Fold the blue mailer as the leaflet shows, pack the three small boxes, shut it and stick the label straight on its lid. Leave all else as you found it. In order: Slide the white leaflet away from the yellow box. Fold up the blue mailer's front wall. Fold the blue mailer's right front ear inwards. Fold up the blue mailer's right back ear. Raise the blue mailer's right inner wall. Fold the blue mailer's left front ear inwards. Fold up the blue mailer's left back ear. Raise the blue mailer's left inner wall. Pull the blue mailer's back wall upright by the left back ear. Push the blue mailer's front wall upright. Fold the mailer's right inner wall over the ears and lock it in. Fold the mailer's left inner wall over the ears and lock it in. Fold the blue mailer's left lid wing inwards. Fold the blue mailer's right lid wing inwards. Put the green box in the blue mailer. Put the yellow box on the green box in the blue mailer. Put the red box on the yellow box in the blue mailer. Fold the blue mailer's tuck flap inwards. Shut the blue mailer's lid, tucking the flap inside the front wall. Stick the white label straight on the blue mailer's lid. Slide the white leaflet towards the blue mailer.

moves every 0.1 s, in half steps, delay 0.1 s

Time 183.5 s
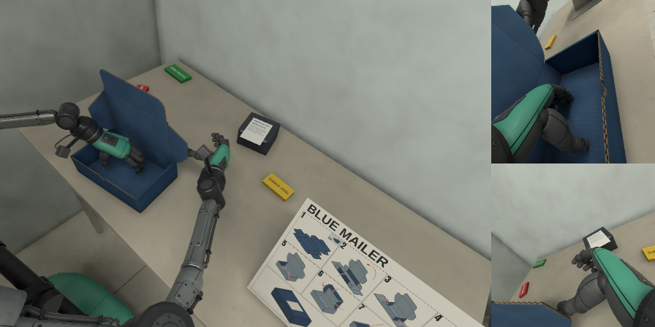C550 R486655392441535573578500563079t515500625i521594625m504594625r487595622l473593608e488615260 L428688390502600504400502505081t515502624i521405625m504406625r488405622l472406607e324635365

R477510459500522502500 Lt498489501
R490510478498512502500t500497500
Rt500496499
hold
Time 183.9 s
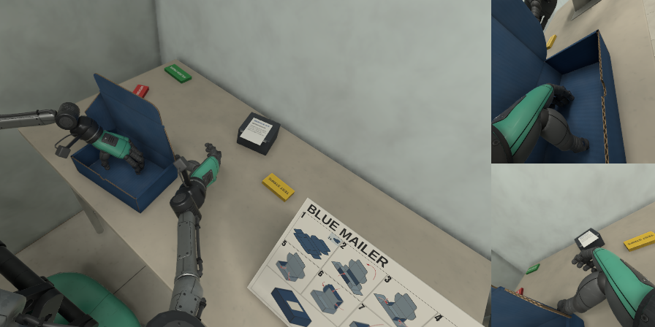C550 R482656384451534580585500553078t515502625i521594625m504594625r487595622l473593608e491608257 L428688390502600504400502505081t515501624i521405625m504405625r488405622l472406607e324635365

Rt500496499
R499506504t500495499
R487506502498502500500
R472504499
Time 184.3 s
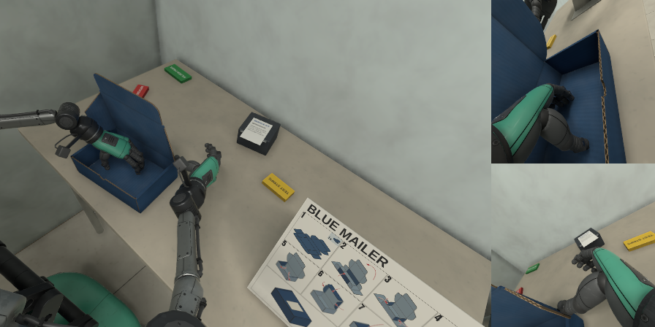C550 R482656385450535580585500553079t515501624i521594625m504594625r487595622l473593608e491608257 L428688390502600504400502505081t515501624i521405625m504405625r488405622l472406607e324635365

R460502508500492500500
R453502521500478500500t500494500
R454500538500472502500 Lt498489502
R458500549500472502500
